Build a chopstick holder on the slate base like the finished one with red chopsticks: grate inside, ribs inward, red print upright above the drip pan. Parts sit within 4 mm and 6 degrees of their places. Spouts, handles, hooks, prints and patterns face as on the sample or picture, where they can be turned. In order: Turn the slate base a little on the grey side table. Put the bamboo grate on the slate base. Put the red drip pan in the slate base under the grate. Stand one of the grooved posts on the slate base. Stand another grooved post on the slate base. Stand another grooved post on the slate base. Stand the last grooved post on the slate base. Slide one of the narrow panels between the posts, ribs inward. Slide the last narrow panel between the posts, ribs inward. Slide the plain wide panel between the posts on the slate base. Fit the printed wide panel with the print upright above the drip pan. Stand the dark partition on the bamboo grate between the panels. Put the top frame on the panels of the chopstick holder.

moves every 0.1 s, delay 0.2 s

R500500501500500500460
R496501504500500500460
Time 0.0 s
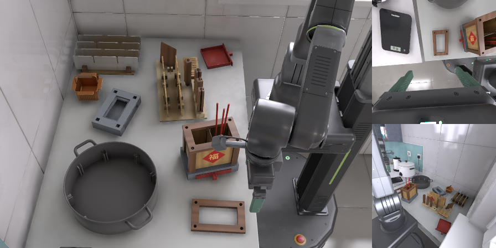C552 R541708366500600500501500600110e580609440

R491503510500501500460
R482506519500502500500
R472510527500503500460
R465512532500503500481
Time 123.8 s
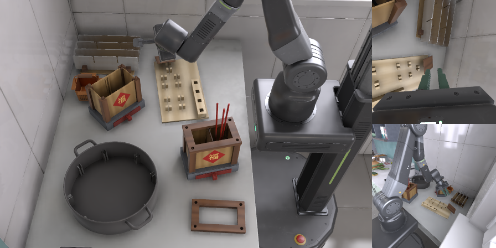C552 R482741515483574565481433571018e537617470

R505533506503502501500
R502523502
R501514500
R501506500
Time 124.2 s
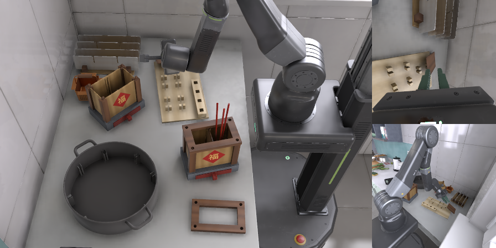C552 R486757520486567572486426566018e520629476

R501502500
hold
hold
hold
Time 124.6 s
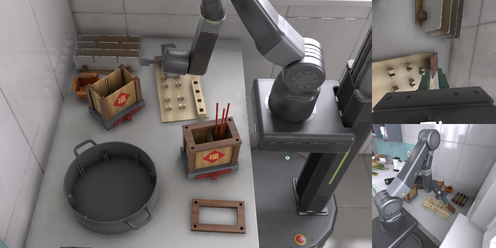C552 R486760520485567572486426566018e516633477

R500503500
R500507502
R500508504
R500508506
R499508508
R500508510
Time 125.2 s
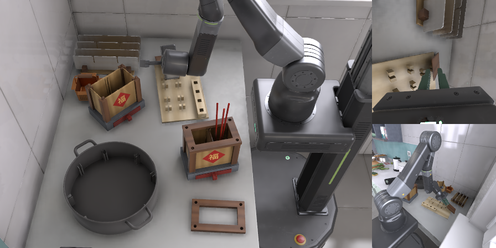C552 R485763521486567572486426566018e514635479

R500507508
R500504505
R500500504
R500496503
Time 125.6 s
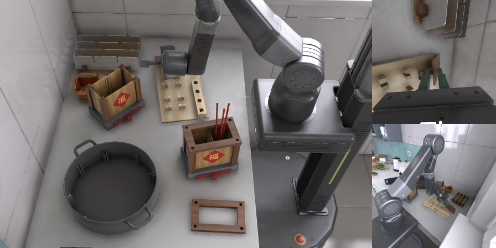C552 R485766525485568572486426566018e511638483

R500493504
R500492506
R500492506
R500492505
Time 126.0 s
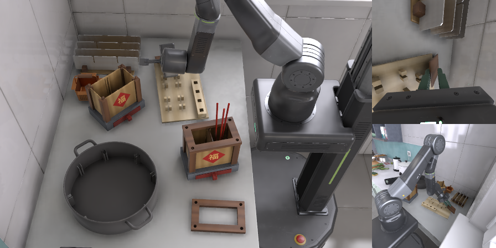C552 R484765527485568572486426566018e512637485

hold
hold
hold
R501499499501500500482
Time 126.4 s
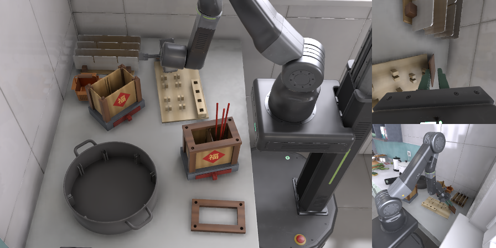C552 R484763529485568572486426566018e515635486

hold
hold
hold
hold
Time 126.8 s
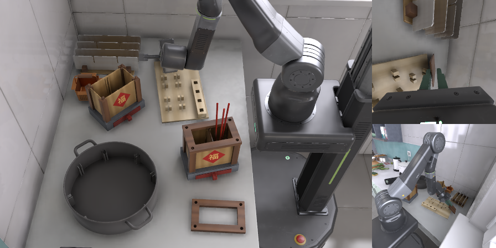C552 R484763529485567573486426566005e514636485

R501500500
hold
R501500500499500500500
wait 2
R501492500
R501482499
R500466498
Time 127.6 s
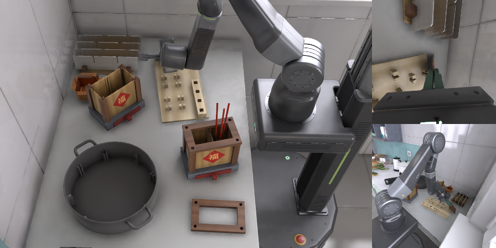C552 R484762529485567573486426566002e514636485

R499454497499502500500
R497449494498504500500
R493449490496506499500
R489452484493510499500
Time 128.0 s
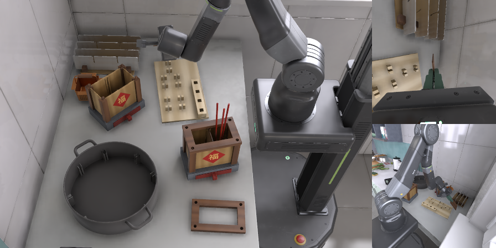C552 R483746528487569572488427567002e526625480

R486456478490513499500
R482462471487516500500
R477469465485519501500
R473478460483522502500
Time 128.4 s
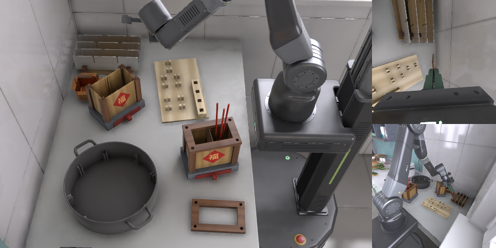C552 R478725520498577563499437577002e540616471

R471485457481523503500
R469490456480524505500
R467495455481525507500
R466499456482525509500
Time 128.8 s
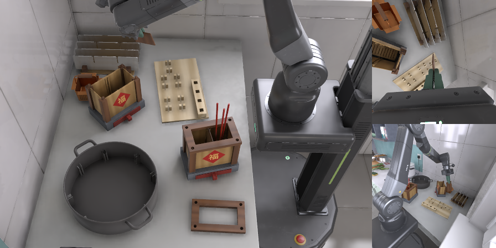C552 R466716502512592538528460587002e538617467

R466502457483524511500
R470506462485522511500
R474509469489519510500
R485513482494512506500
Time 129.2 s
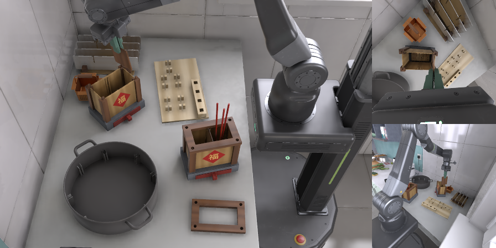C552 R451716482507599508562489578002e531621465

R496514495
R500509501499501501500
R501504501
hold
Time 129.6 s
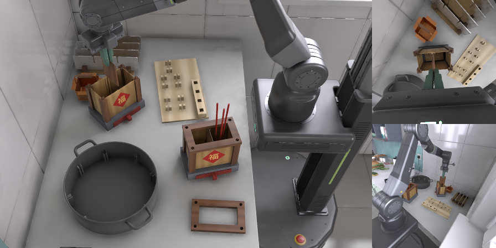C552 R445721475501600500572500569002e528623464

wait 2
R501500501
R501502502
R502504502
R502505501
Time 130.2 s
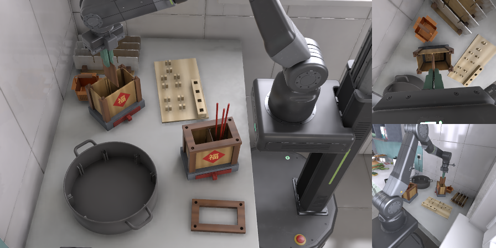C552 R445722475500600499572500569002e528623464

R501505501
R501505500
R500505501
R500506501
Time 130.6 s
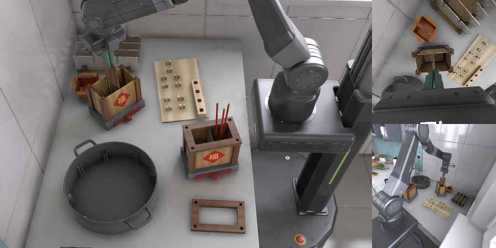C552 R445724475500600499572500569002e527623465

R501505501
hold
hold
hold
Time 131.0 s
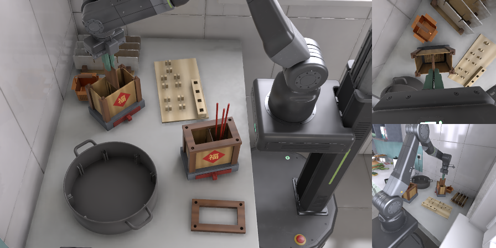C552 R445726475500600499572501569002e526624465

R501504501
R501511501
R501521500
R501528500
R501530500
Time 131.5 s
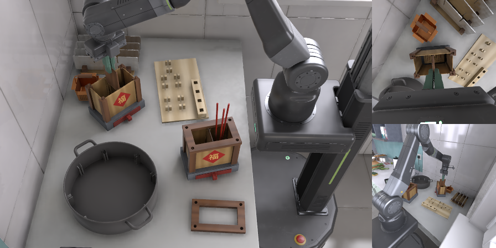C552 R445730475500600499572501569002e525625465

R501528501
R501522501
R501515501
R501510500
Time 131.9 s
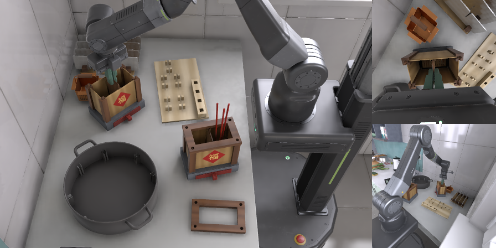C552 R445743475500600499572500569002e520629464

R501506500
hold
hold
R501502501500500500513
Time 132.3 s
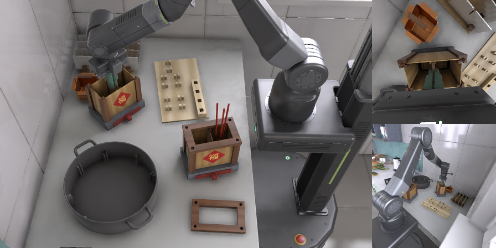C552 R445746475500600499572501569002e518631464

R501500501
hold
hold
R501499500
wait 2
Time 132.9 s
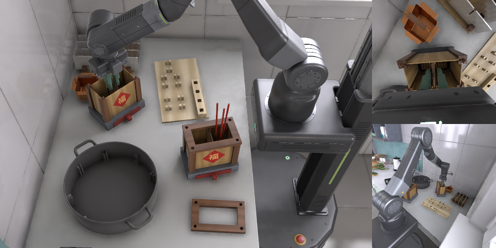C552 R445746476500600499572500569015e518631464

R501499500
hold
hold
R501491500
R501481499
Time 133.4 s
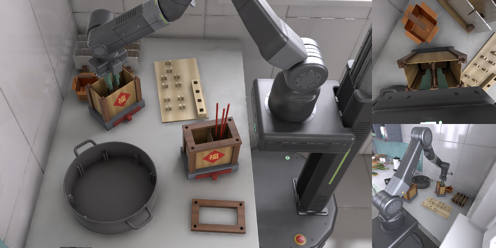C552 R445746476500600499572500569015e518631464

R504467497500499500500
R508458492501498500540
R517460481501496500540
R525470470500494500540
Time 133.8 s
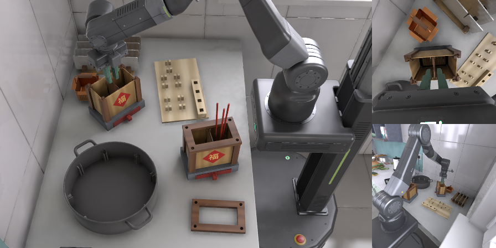C552 R446735475500600499572500570015e522627464

R531483463500492500540
R534494460500491500540
R534499459500490499540
R534500459499490499540
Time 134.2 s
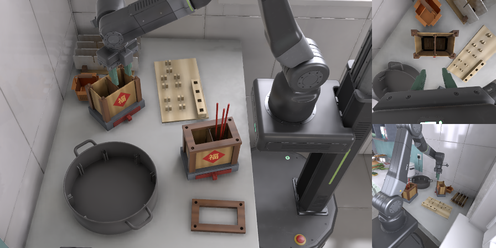C552 R458724461500600500564500577052e536619460

R535500459499491500529
R535499459500491500500
R535499459500491500500
R535500460500491500500
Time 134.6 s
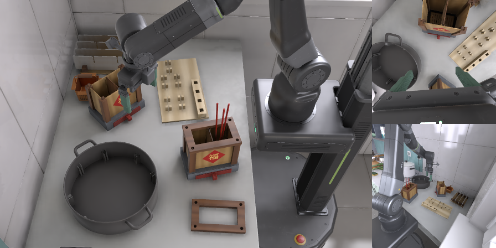C552 R473725443500600500552500585110e547614454

R534499460499491500500
R534499459499490499500
R534500459500490499500
R535500460500491500500
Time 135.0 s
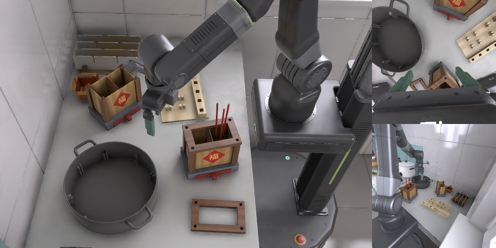C552 R488724424500600500539500592110e557611450

R534501460499491500500
R534503460499491500500
R533507460499491500500
R533512461500491499500
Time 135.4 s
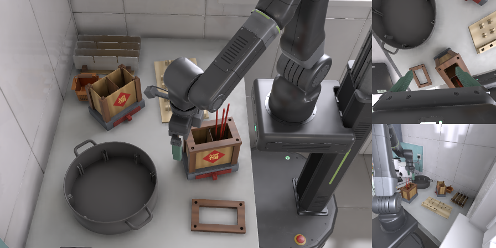C552 R504725406500600501525500597110e565610446

R530521464500492499500
R528528466499492500500
R524535471499493500500
R520541477499495499500
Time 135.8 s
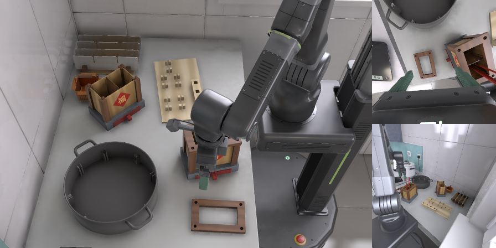C552 R518732390500600501513499599110e568611438

R514547484499496499500
R510549489500497500500
R506545494
R503538497499499500500
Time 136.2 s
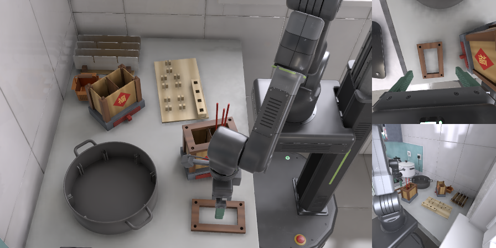C552 R527752380500600501504499600110e565618422

R501527500
R501516501
R501507501
R500502501
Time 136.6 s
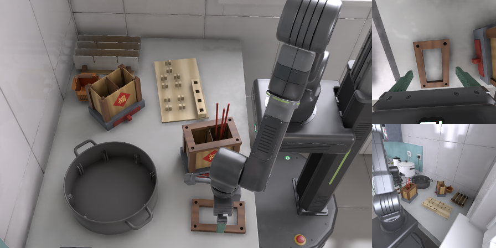C552 R528767379500600501503499600110e560626409

R500500501
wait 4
R499500501
hold
R500499501
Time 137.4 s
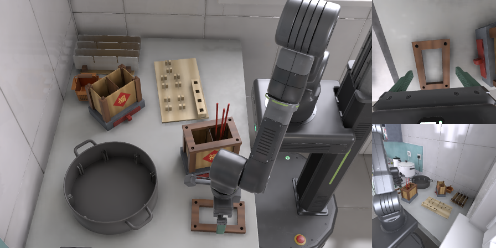C552 R528768379500600500503500600110e560628408

hold
hold
R500505500
R500510500
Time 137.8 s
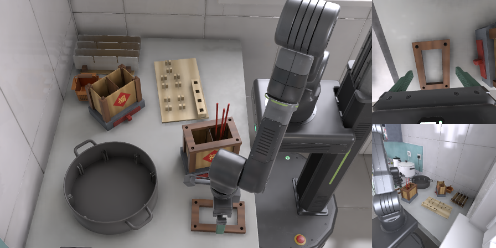C552 R528768379500600500503500600110e559628408

R500512500
R500512501
R500508501
R500504501
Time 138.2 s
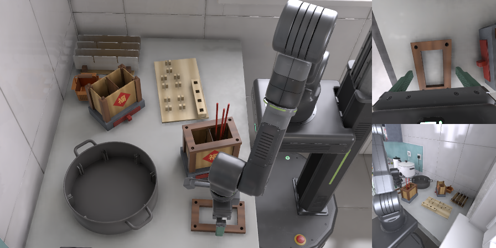C552 R528772378500600500503500600110e558630405

hold
hold
R500499501500500500460
R500500501500500500460
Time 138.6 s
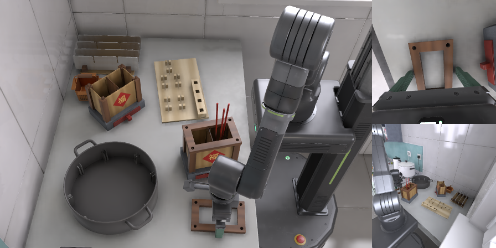C552 R527774378500600500503500600110e557632403

R500500501500500500460
hold
R501499501500500500460
R501499501500500500490
R500499500500500500490
R500499500500500500490
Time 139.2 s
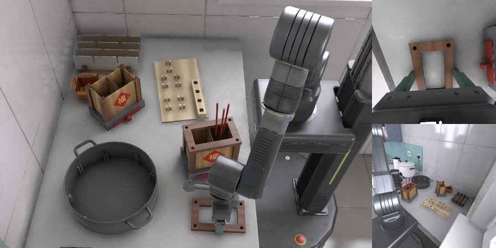C552 R527775378500600501503499600094e557632403

hold
hold
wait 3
R500491501
R500481501
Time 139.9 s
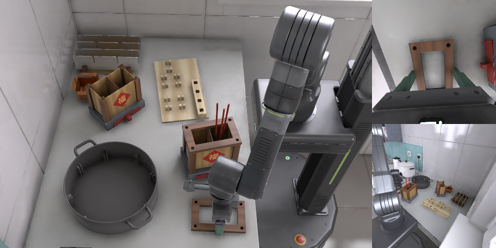C552 R527775378500600501503499600094e557632403

R500467502
R499455501
R497449501
R495447502500499500500
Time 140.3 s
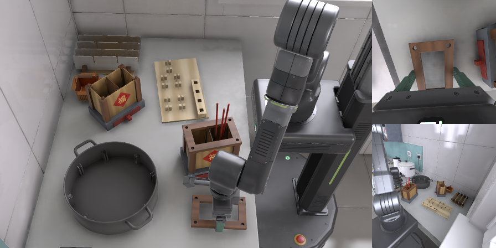C552 R527766378500600501503499600094e560627409

R490448502500498500500
R485451504500498500500
R473460507500497500500
R464472511500494500500
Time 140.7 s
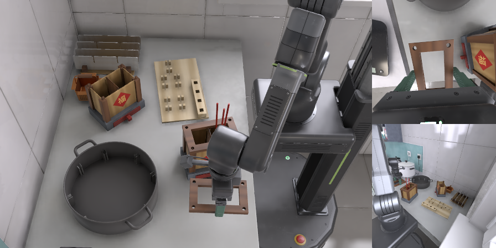C552 R525743379500600500502500600094e566616425

R461486523500492500500
R464496536500491500500
R468499543500491501500
R470500544500491501500
